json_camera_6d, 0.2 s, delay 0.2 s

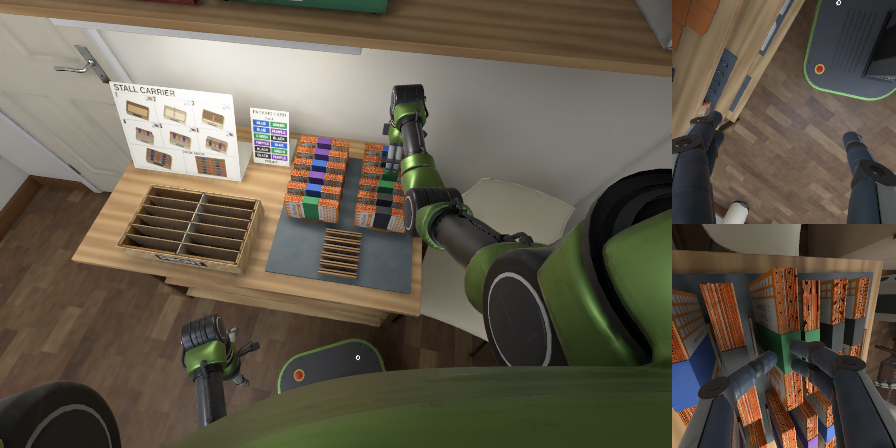R 180 -188 960, -7 79 61, -14 60 -79, 14, tips 0 -16 146, 12 15 146, -12 15 146. L -278 375 840, -6 32 95, 35 90 -28, 126, tips 0 75 145, 12 -74 147, -12 -74 147. Base. Head -15 62. Camera 904, 0 -47 -88
{"right": {"position": [0.180, -0.188, 0.960], "rotation": [0.988, 0.137, -0.072, -0.141, 0.597, -0.790], "gripper": 0.014, "thumb": [0.000, -0.016, 0.146], "index": [0.012, 0.015, 0.146], "middle": [-0.012, 0.015, 0.146]}, "left": {"position": [-0.278, 0.375, 0.840], "rotation": [0.935, -0.314, 0.167, 0.350, 0.895, -0.276], "gripper": 0.126, "thumb": [0.000, 0.075, 0.145], "index": [0.012, -0.074, 0.147], "middle": [-0.012, -0.074, 0.147]}, "base": [0.000, 0.000, 0.000], "head": [-0.263, 1.085]}

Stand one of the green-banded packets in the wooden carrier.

{"right": {"position": [0.180, -0.186, 0.958], "rotation": [0.988, 0.138, -0.070, -0.133, 0.522, -0.842], "gripper": 0.013, "thumb": [0.000, -0.016, 0.146], "index": [0.012, 0.014, 0.147], "middle": [-0.012, 0.014, 0.147]}, "left": {"position": [-0.278, 0.375, 0.840], "rotation": [0.935, -0.314, 0.167, 0.350, 0.895, -0.276], "gripper": 0.126, "thumb": [0.000, 0.075, 0.145], "index": [0.012, -0.074, 0.147], "middle": [-0.012, -0.074, 0.147]}, "base": [0.000, 0.000, 0.000], "head": [-0.263, 1.085]}
